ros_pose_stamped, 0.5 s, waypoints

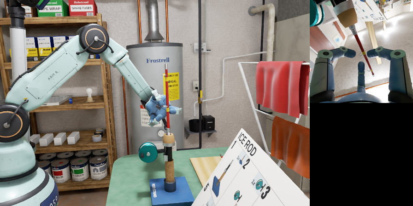R 480 -41 1156, 7 -100 5, 63 8 77, 30, tips 0 -23 133, 20 12 132, -20 11 133. Base. Camera 374 -742 1319, 11 98 -19, 99 -11 -4
pose: {position: {x: 0.4798, y: -0.0410, z: 1.1561}, orientation: {x: 0.640, y: 0.252, z: -0.220, w: 0.692}}
gripper: {position: 0.0300}
thumb: {thumb_x: 0.0000, thumb_y: -0.0232, thumb_z: 0.1326}
index: {index_x: 0.0200, index_y: 0.0118, index_z: 0.1324}
middle: {middle_x: -0.0196, middle_y: 0.0112, middle_z: 0.1326}
base: {forward: 0.0000, left: 0.0000, turn_left: 0.000}

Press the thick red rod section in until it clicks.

pose: {position: {x: 0.4737, y: -0.0452, z: 1.1568}, orientation: {x: 0.449, y: 0.481, z: -0.225, w: 0.718}}
thumb: {thumb_x: 0.0000, thumb_y: -0.0227, thumb_z: 0.1322}
index: {index_x: 0.0202, index_y: 0.0117, index_z: 0.1324}
middle: {middle_x: -0.0203, middle_y: 0.0110, middle_z: 0.1322}
base: {forward: 0.0001, left: -0.0002, turn_left: 0.000}
